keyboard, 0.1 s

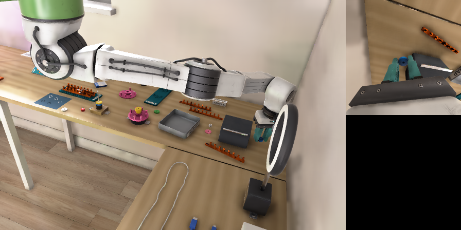R 390 603 799, -1 99 14, -100 1 -9, 26. Base. Camera 684, 4 55 84, 100 -7 0

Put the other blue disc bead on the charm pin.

> a8 r20 w3 x26
